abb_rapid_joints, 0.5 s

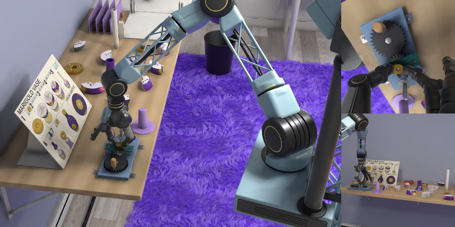R joints 41 50 56 108 -52 53 53, 693 -5 77, -1 0 -100, 98 -21 -1, 20, tips 0 -23 175, 30 107 171, 0 21 177, -30 107 169. Torso joints 486. Base. Camera -39 1374 1388, 28 -75 -60, -94 -35 0
MoveAbsJ [40.5,50.0,55.7,107.7,-52.5,52.9,53.3], vmax, fine, tool0;
g_MoveTo 20.2;
Set_thumb [0.0,-22.7,175.3];
Set_index [30.3,106.6,170.6];
Set_middle [0.0,20.8,177.5];
Set_ring [-30.3,106.7,169.4];
Set_torso [485.7];
Set_base [0.0,0.0,0.0];

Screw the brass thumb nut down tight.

MoveAbsJ [38.7,48.2,52.7,107.8,-50.1,51.1,65.8], vmax, fine, tool0;
g_MoveTo 22.6;
Set_thumb [0.0,-24.7,175.6];
Set_index [30.3,110.2,168.5];
Set_middle [0.0,21.3,176.8];
Set_ring [-30.3,108.8,167.7];
Set_base [0.1,0.0,0.0];
